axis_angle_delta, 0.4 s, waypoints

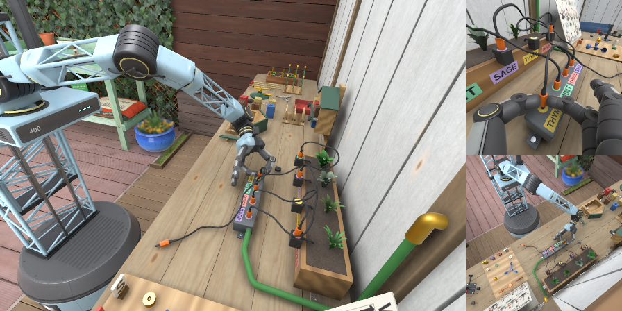R 936 152 65, 51 -76 -41, -83 -55 -1, 7, tips 0 -18 158, 30 95 176, 0 13 161, -30 95 176. Camera 1020 -504 586, -23 79 -56, 95 31 5

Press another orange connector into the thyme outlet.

position: 0.0 0.0 2.0; rotation: 1.00 0.07 -0.02 0.7; gripper: 0.0; thumb: 0.0 1.5 -1.0; index: 0.0 -0.8 0.3; middle: 0.0 -2.6 -1.7; ring: 0.0 -0.6 0.2
